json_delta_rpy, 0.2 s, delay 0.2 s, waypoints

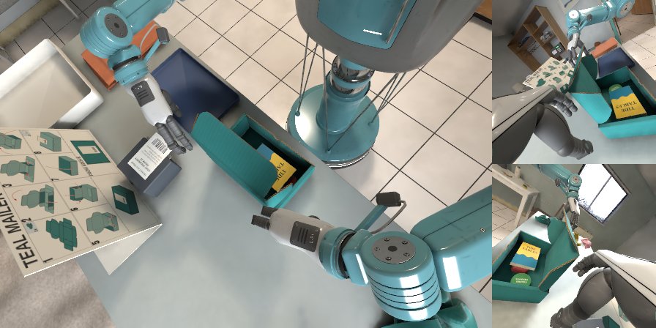R 579 -167 974, -1 19 -98, 53 84 15, 87, tips 15 -4 124, 21 98 125, 4 98 125. L 603 141 973, -4 -18 -98, -39 91 -15, 61, tips 15 -8 124, 21 -85 126, 4 -85 125. Base. Camera 633 161 1463, -14 -30 -94, -61 78 -15

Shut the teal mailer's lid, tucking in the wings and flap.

{"right": {"position": {"x": 0.2, "y": 2.5, "z": 0.0}, "rotation": {"roll": 0.0, "pitch": -0.3, "yaw": -0.2}, "thumb": {"thumb_x": -0.4, "thumb_y": -0.7, "thumb_z": 0.0}, "middle": {"middle_x": 0.0, "middle_y": 0.2, "middle_z": 0.0}}, "left": {"position": {"x": -0.3, "y": -2.8, "z": 0.2}, "rotation": {"roll": 0.0, "pitch": -0.1, "yaw": 0.0}, "thumb": {"thumb_x": 0.5, "thumb_y": 0.0, "thumb_z": 0.7}, "index": {"index_x": 0.0, "index_y": -0.2, "index_z": 0.0}, "middle": {"middle_x": 0.0, "middle_y": -0.2, "middle_z": 0.0}}, "base": {"forward": -0.6, "left": 0.5, "turn_left": 0.0}}
